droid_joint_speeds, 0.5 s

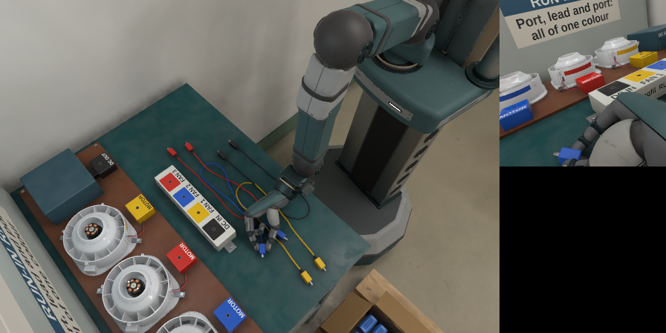R joints -13 61 121 -66 69, 590 160 11, 48 69 -55, 82 -57 0, 3, tips 16 31 124, 16 55 125, 6 44 70. Torso joints 652. Camera 793 427 914, -29 -44 -85, -83 56 -1

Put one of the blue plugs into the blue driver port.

[0.11, -0.36, 0.14, 0.27, -0.45, 1.00, 0.001, 0.005, -0.002, 0.001, -0.005, -0.002, 0.000, 0.000, -0.008, 0.000]
